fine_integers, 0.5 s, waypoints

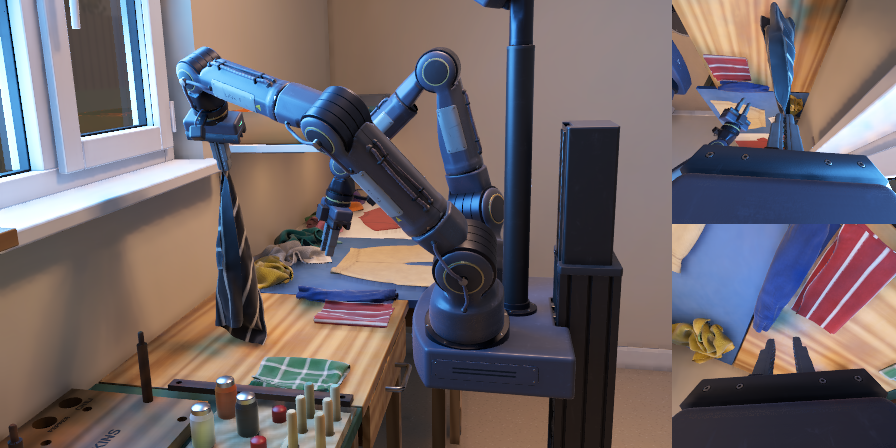R 429 -199 912, 26 0 -97, -55 82 -15, 25. L 566 81 1170, 9 -52 -85, 100 2 9, 2. Base. Camera -9 1355 1353, 25 -94 -23, -97 -25 -4
42904,-19866,91165,-8648,27588,-1120,2482,56636,8102,116985,18808,18810,-4348,244,0,0,0

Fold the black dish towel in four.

42903,-19912,91154,-8480,27719,-1047,2482,56690,8150,116968,18810,18806,-4348,537,-19,-1,-1
